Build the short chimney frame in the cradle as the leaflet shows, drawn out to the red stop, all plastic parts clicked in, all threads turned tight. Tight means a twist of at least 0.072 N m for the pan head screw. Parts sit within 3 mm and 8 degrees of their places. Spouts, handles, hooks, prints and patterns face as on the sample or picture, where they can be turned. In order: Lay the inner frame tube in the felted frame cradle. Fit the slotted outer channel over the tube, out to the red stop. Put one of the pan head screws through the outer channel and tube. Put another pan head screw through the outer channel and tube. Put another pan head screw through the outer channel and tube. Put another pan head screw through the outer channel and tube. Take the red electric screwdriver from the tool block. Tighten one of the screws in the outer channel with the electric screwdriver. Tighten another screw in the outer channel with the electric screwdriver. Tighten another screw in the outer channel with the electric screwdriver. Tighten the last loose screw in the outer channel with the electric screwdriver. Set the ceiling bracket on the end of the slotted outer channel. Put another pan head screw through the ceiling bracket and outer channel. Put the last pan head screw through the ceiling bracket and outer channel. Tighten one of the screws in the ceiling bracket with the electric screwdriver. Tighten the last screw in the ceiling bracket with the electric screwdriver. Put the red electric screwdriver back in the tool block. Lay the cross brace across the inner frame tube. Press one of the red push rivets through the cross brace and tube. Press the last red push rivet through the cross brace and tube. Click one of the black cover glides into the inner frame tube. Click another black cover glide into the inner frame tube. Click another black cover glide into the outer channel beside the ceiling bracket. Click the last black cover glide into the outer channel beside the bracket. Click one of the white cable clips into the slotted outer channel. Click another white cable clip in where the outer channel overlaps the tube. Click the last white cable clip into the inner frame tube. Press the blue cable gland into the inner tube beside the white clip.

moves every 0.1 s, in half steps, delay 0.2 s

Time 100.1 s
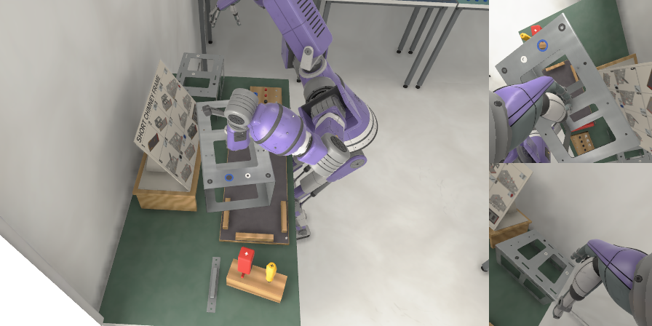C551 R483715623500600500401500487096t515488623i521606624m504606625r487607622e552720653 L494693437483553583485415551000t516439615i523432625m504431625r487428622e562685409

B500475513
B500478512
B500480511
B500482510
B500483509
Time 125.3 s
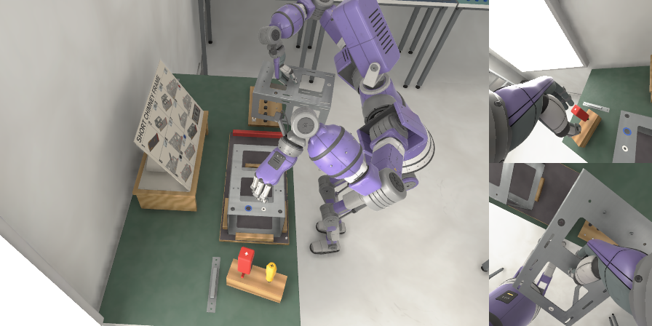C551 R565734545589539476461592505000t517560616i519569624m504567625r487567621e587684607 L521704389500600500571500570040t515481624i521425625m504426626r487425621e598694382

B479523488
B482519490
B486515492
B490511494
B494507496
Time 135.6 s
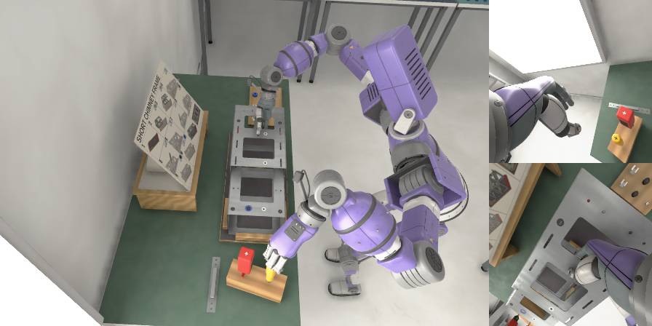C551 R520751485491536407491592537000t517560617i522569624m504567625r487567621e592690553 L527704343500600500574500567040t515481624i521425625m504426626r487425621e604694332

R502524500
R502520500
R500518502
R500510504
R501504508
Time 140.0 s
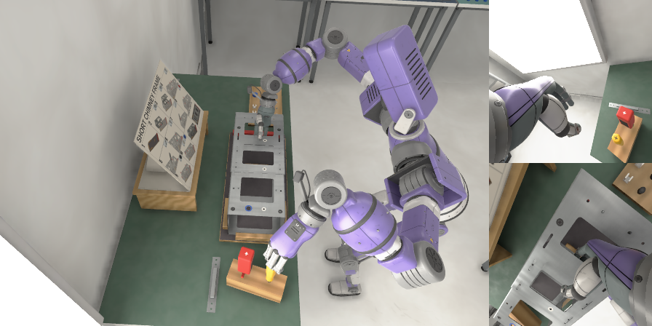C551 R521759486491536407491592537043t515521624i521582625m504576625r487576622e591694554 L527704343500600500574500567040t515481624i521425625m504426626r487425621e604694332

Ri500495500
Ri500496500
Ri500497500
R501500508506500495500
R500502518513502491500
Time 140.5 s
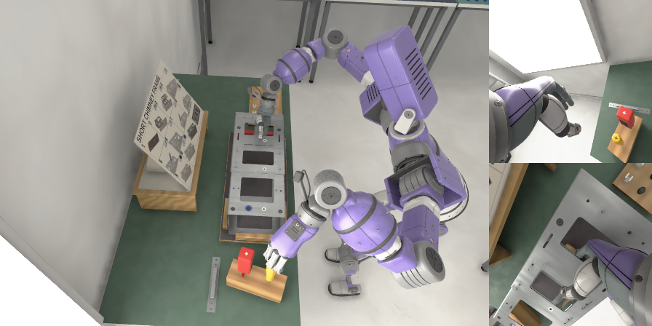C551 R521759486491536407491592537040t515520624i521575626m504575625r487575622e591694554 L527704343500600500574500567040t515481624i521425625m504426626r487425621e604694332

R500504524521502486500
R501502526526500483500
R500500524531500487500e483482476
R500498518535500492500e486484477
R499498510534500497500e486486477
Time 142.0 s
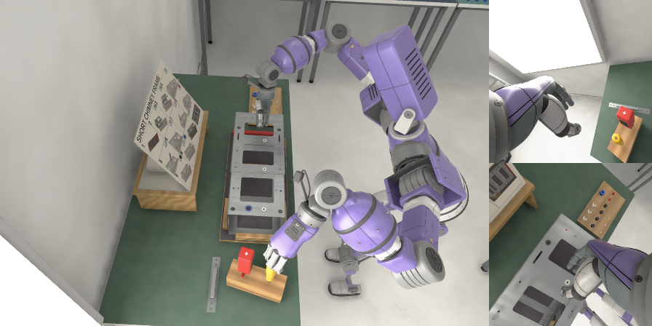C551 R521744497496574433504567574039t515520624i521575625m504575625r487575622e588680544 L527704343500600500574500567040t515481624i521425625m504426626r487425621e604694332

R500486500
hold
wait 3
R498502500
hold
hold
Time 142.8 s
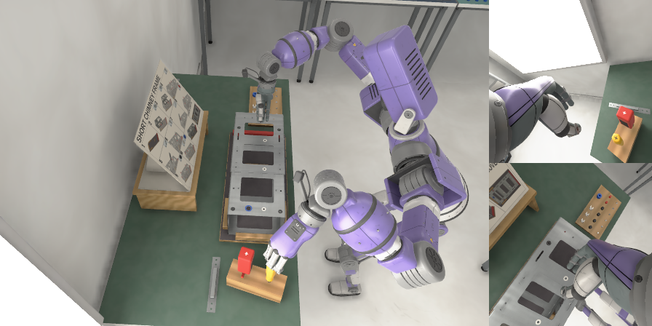C551 R521740497497574433504567574039t515520624i521575625m504575625r487575622e589679544 L527704343500600500574500567040t515481624i521425625m504426626r487425621e604694332

hold
Rt501498501i500502501m500499500
Rt500491502i498510502m500489494r500493498
Rt500480502i496521501m501475477r501474484
Rt500474499i495526498m502471458r502465463
Rt501477497i496520496m501481461r502475455
Rm500494477r502490465
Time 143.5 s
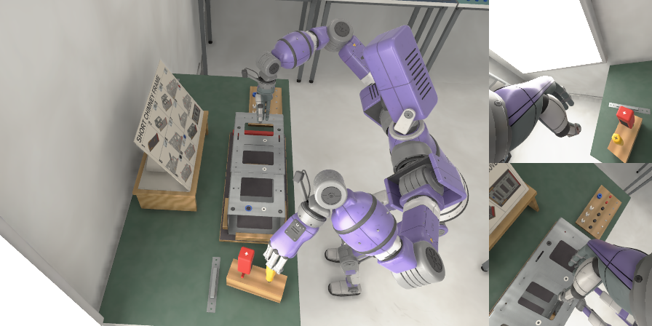C551 R521740497497574433504567574056t515501626i518595627m505549602r489549605e589679544 L527704343500600500574500567040t515481624i521425625m504426626r487425621e604694332

Rt500494498m501498491
Rm501500495r501499493
Rm501501496r500501495
hold
hold
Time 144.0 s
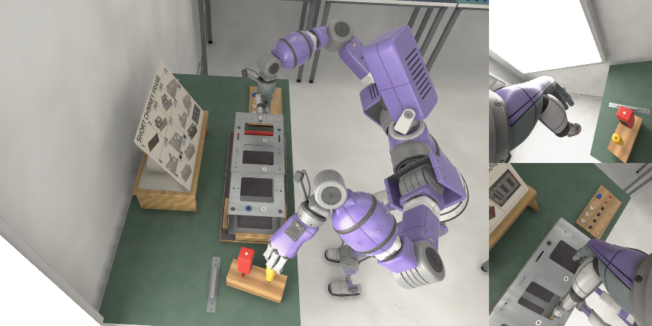C551 R521740497497574433504567574071t515488623i515605624m506543575r491539568e589679544 L527704343500600500574500567040t515481624i521425625m504426626r487425621e604694332

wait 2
R501500506502500500500
R502500522504498502500
R505500550511494505500
R512500579515492507500
R521500604521488508500
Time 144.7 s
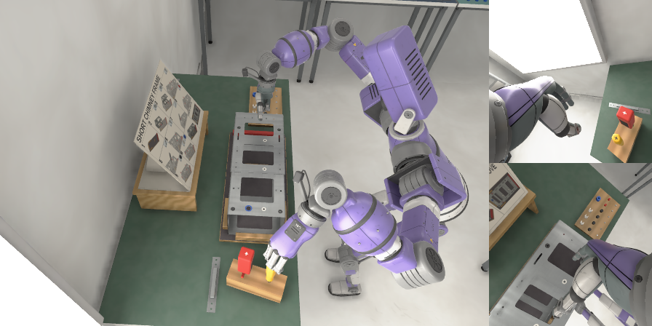C551 R521741502497577436501564577072t515488623i515605624m506544575r490540566e591679545 L527704343500600500574500567040t515481624i521425625m504426626r487425621e604694332

R529504626525486510500
R540508641529482507500
R553514649532480503500
R566522650534476501500
R575532641532474497500
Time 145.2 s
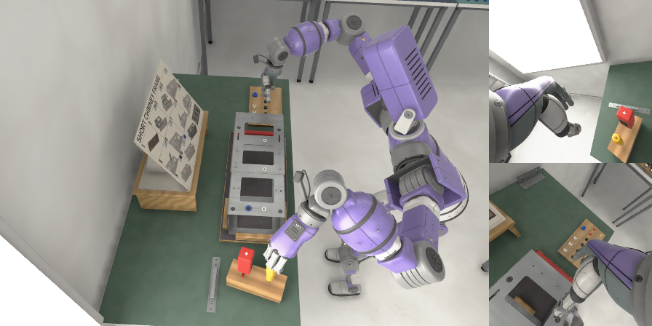C551 R531743538499590456485544589072t515488623i515605624m506544575r490540566e607681559 L527704343500600500574500567040t515481624i521425625m504426626r487425621e604694332

R584546632531470493500
R584558612531466489500
R577566585529464487500
R568572557525462487500
R551574531523460488500
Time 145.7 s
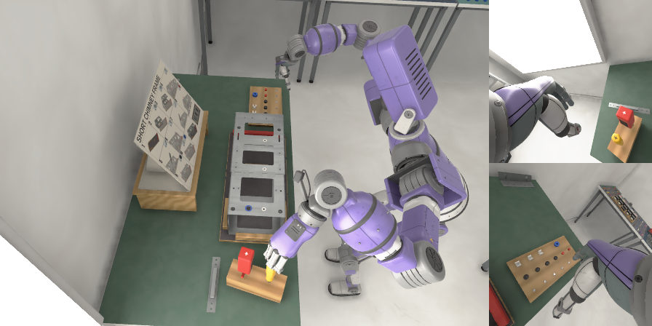C551 R553756572514598484460520589072t515488623i515606624m506544575r490540566e631700573 L527704343500600500574500567040t515481624i521425625m504426626r487425621e604694332

R535572509521460488500e538598502
R521566488519458490500e523604494
R503554470518460494500e511600487
R492546459518462496500e502594482
R485532455516466500500e494582477
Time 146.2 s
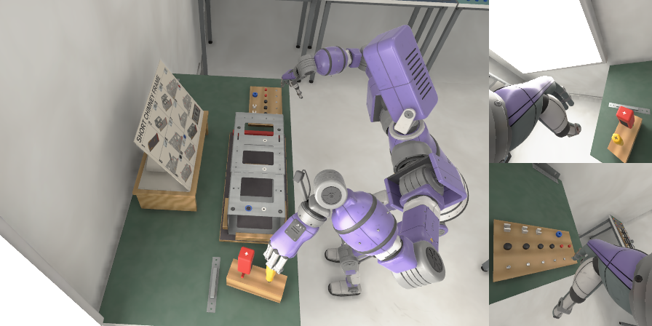C551 R562774573524597511430509571072t515488623i515605624m506544575r490540566e640729573 L527704343500600500574500567040t515481624i521425625m504426626r487425621e604694332

R481522454512470501500e492572477
R482512458510476501500e486556477
R482508464508480503500e490544481
R487504475504488504500e493528487
R494502484502494502500e495516492
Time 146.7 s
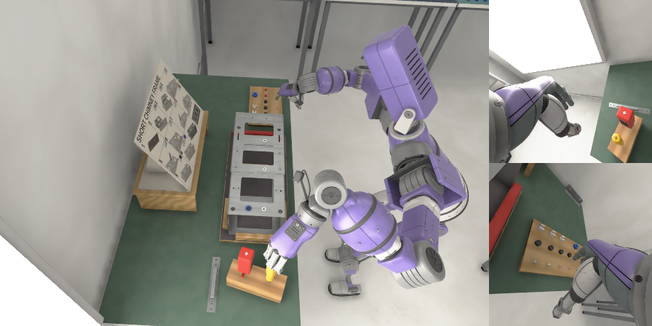C551 R556780562517594529413501549072t515488623i515605624m506544575r490540566e637747567 L527704343500600500574500567040t515481624i521425625m504426626r487425621e604694332

hold
R500500500
hold
hold
hold
hold
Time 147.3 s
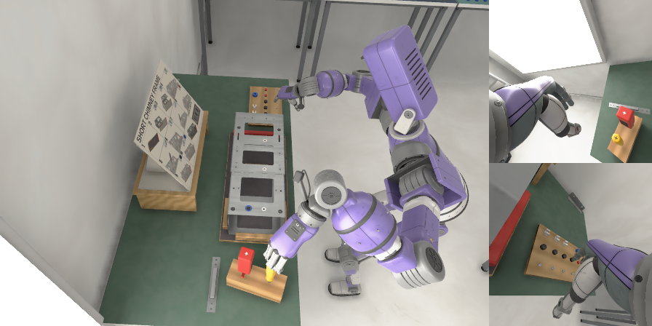C551 R556780560516594530412500548072t515488623i515605624m506544575r490540566e637749566 L527704343500600500574500567040t515481624i521425625m504426626r487425621e604694332

hold
Rt500502501i500497501
R498504498t500511502i500488502
R496506498502498502500t500516501i500483499
R494508499t500514499i500486496
R494508497502498502500t500509494i500489489
R494508497t500509488i501489484
R496508496502500502500t501510484i501490487
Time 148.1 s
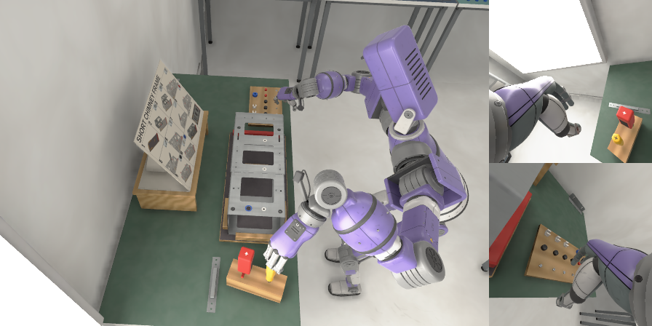C551 R554781560515594531412498547044t515505623i515585620m506544575r490540566e636750566 L527704343500600500574500567040t515481624i521425625m504426626r487425621e604694332

R496506498502500502500t501510487i501490493
R494506499502498502500t501512493i501490499
R494508499t501511498i501488500
R496508496502498502500t501512499i501495500
R496508496i501495500
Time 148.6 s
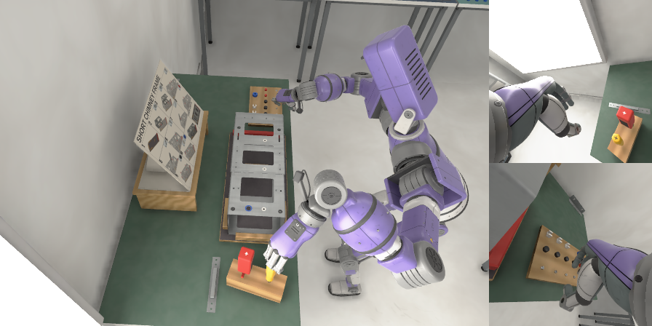C551 R553783560513594533411496546019t517522607i517568608m506544575r490540566e636751565 L527704343500600500574500567040t515481624i521425625m504426626r487425621e604694332

R496508496502498502500
R494508497t500498500i500499499
R494508497502500502500t500501498i501492496m500500498r500500499
R494510497502500502500t500499500i499500500m499500500r500499500
R494512497502498502500t500502500i500498500r500499500
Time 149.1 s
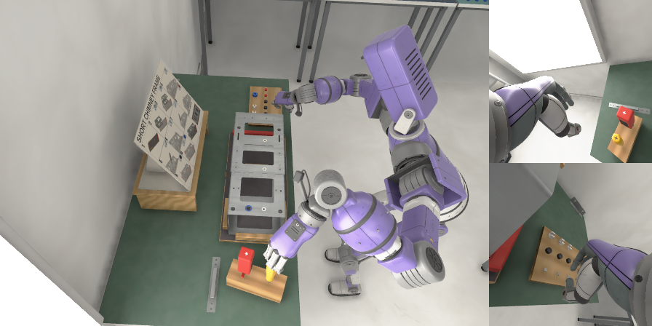C551 R551785559511593535411494545009t517529606i518562607m507544574r490540566e635753564 L527704343500600500574500567040t515481624i521425625m504426626r487425621e604694332

R494510497t501509498i501494498m500500498r500500498
R493510495502500502500t500501501i500502501m501500500r500501500
R493512495502500502500m500500501
R493510495502498502500
R493510495502498502500r500500501
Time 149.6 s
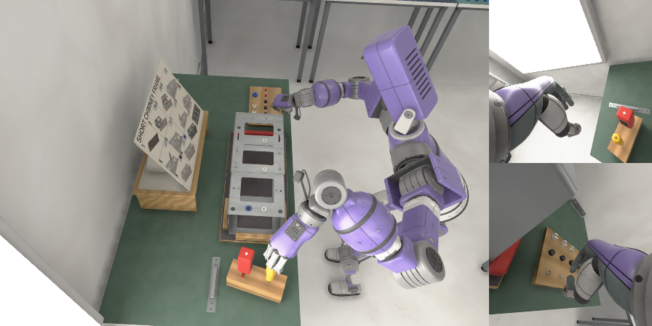C551 R549788558510592537411492544005t518532606i518561607m507544574r490541565e634755563 L527704343500600500574500567040t515481624i521425625m504426626r487425621e604694332

R493512495
R493512495502500502500
R493510495
R494510497502498502500
R494510497502498502500
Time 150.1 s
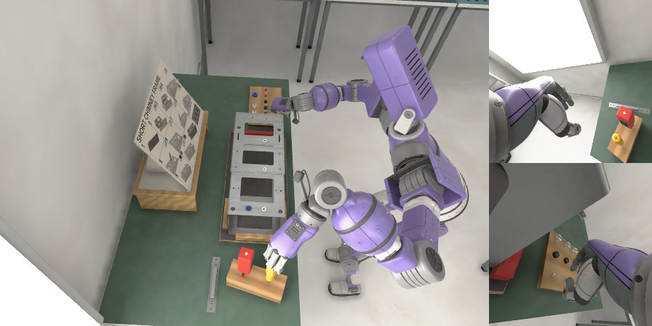C551 R548791556508592539410490543008t517531607i518563608m506544575r490541566e633758561 L527704343500600500574500567040t515481624i521425625m504426626r487425621e604694332

R496510496
R496508496
R498508498
R498506500
R500506500
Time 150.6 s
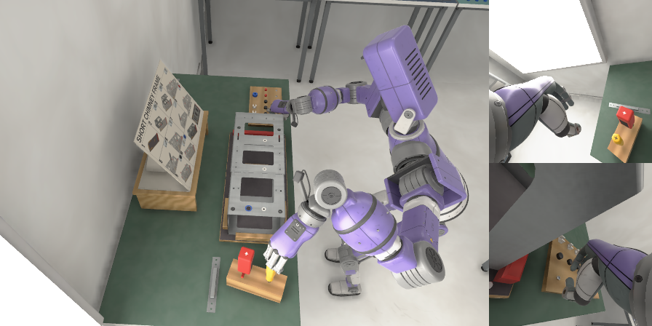C551 R546794555507592539410489542008t517531607i518563608m506544575r490541566e633759560 L527704343500600500574500567040t515481624i521425625m504426626r487425621e604694332

R500506500
R500506500
R500506500
R500506500502500502500
R500506500
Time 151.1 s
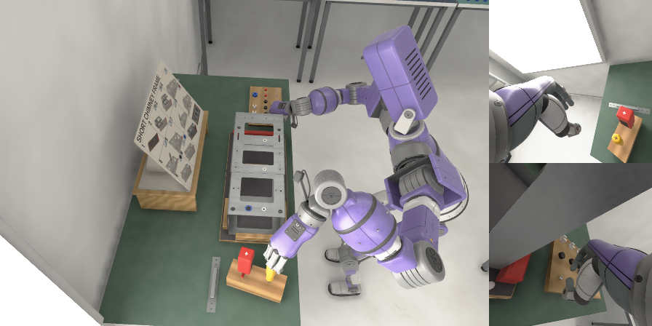C551 R546796555507592540410489542008t517531607i518563608m506544575r490541566e633760559 L527704343500600500574500567040t515481624i521425625m504426626r487425621e604694332

R500506500500500500500
R500506498
R500506498
R498506500
hold
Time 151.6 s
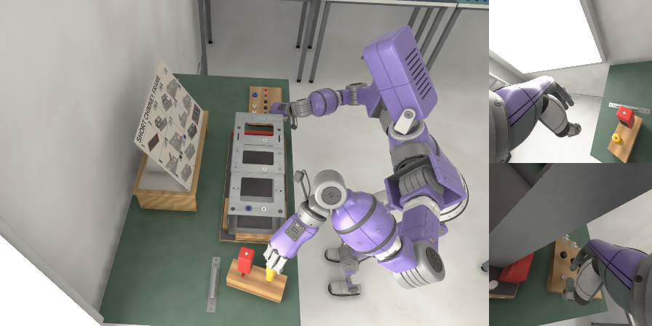C551 R546797555507591540410488542008t517531607i518563608m506544575r490541566e633761559 L527704343500600500574500567040t515481624i521425625m504426626r487425621e604694332

hold
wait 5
R500510498
R500518496
R502518498
R500512500
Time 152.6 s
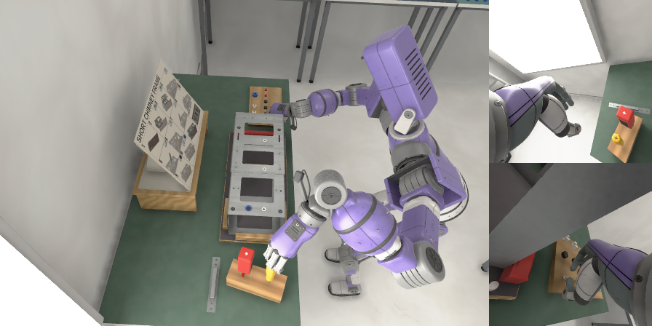C551 R546800555507591540410488542008t517531607i518563608m506544575r490541566e633762558 L527704343500600500574500567040t515481624i521425625m504426626r487425621e604694332

R500508500
hold
hold
Rt501503500i500497500
Rt501505500i500495500
Ri500495500
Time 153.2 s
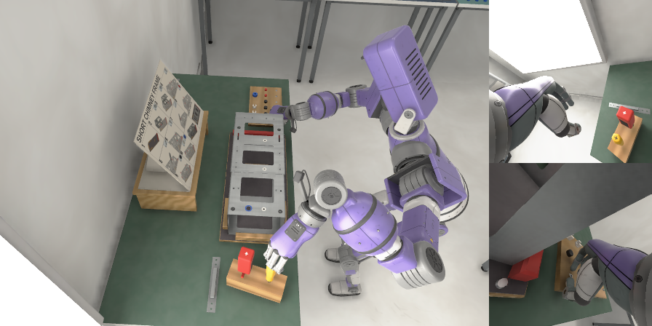C551 R546801555507591540410488542007t517531606i518563608m506544575r490541566e633762558 L527704343500600500574500567040t515481624i521425625m504426626r487425621e604694332

Ri500495500
Ri500495500
Ri501495500
Rt500502500i501495499
Rt500498500i500499499
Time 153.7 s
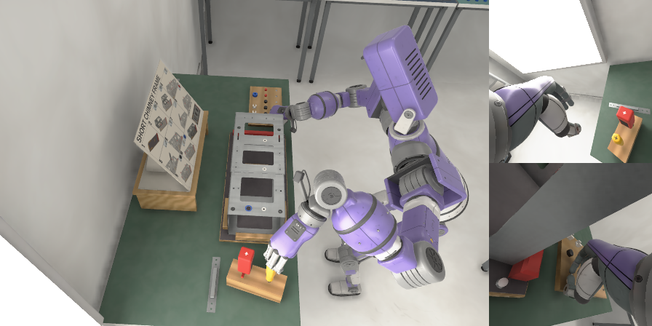C551 R546801555507591540410488542000t517536606i519556608m506544574r490541566e633762558 L527704343500600500574500567040t515481624i521425625m504426626r487425621e604694332

Rt500501499i500497498m500500498r500500499
Rt501502498m500500497r500500497
Rm500500497
Rt501503499i501496498m500500497r500500497
Rt500502500i500498499m500500497r500500497
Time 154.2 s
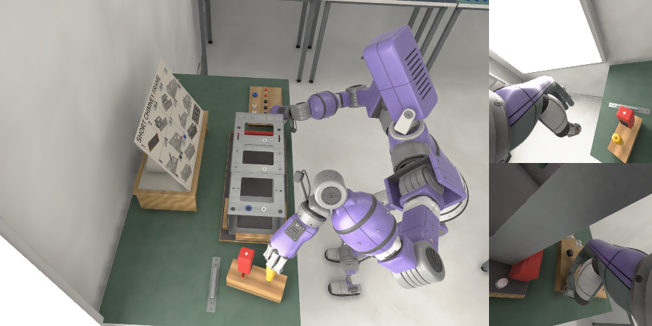C551 R546801555507591540410488542000t518535605i519555608m506544572r490541564e633762558 L527704343500600500574500567040t515481624i521425625m504426626r487425621e604694332

Rm500500497r500500497
Rr500501498
R500500500i500497499 L498500504500502500500
R500494500m500500499 L494500519500510502500
R500488500r500500499 L490504537500518502500
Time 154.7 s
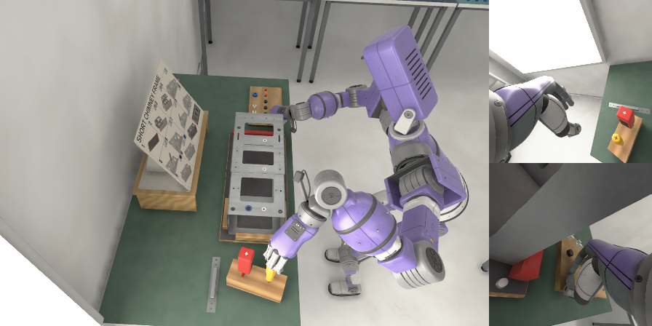C551 R546801555507591540410488542000t517536606i519555608m506544568r490541560e633762558 L527704343500600500575500567040t515481624i521425625m504426626r487425621e604694332

R500482500 L485520554500528504500
R498476500500498500500 L479538567501536506500
R496458500500494500500r500500501 L479550568502536504500
R496436500498488500500e498464524 L477556571502538504500
R494418499498480502500e499448534 L479554568502538504500
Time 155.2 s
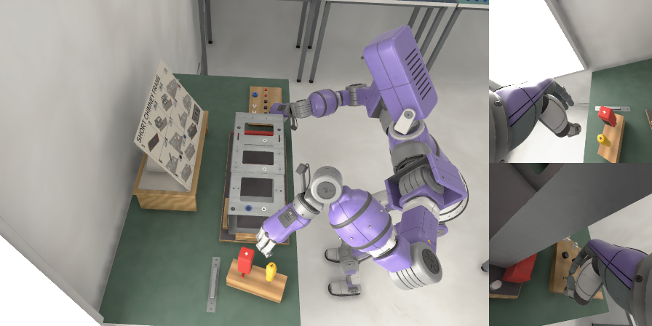C551 R546795555506591540409488541000t517535606i519554608m506544568r490541559e633760559 L522711358497600501590503544040t515481624i521425625m504426626r487425621e602697332

R490406497498474502500 L480552564502536504500
R487400493496468502500 L480548560504536504500e498512498
R484402485496466500500 L480542556505538506500
R479408470496466500500 L481538550505538506500
R469418453496466502500 L480534544506538503500
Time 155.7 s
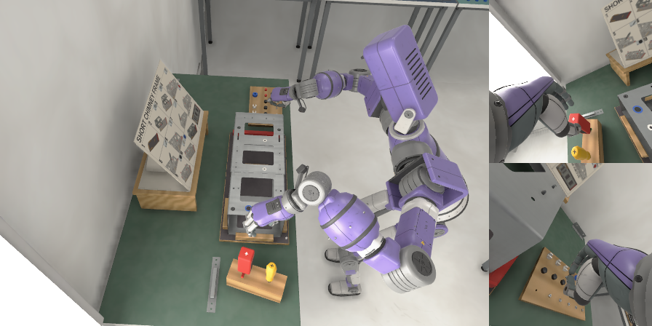C551 R543770553495592538402487516000t517535606i519554608m506544568r490541560e633745568 L516724376494600505599506510040t515481624i521425625m504426626r487425621e601701332

R463438437496470502500 L482524536506536503500
R460452426496474500500 L482522536507536505500
R457464418496476500500 L482522540507538505500
R457474412498478500500 L480526544506538503500
R457482410498482500500 L477530553506538501500
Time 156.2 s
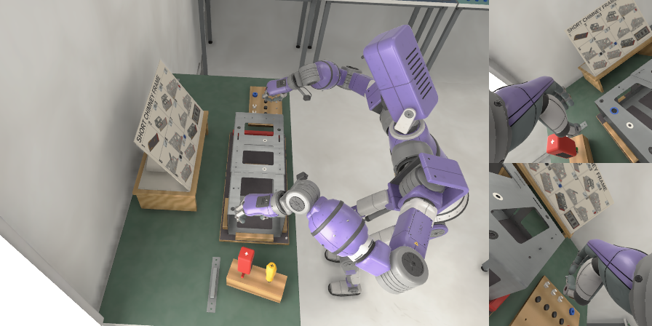C551 R532753535484593532401486489000t517535606i519554608m506544568r490541560e616745564 L511732388493599512596510475040t515481624i521425625m504426626r487425621e597705333

R456486408496484500500 L476532559506538501500
R459490410496484500500 L476534565506536501500e457508529
R459492410498486500500 L477534569504536502500
R458494406498488502500 L475534571504536502500
R459496410496490502500 L476532563506534501500
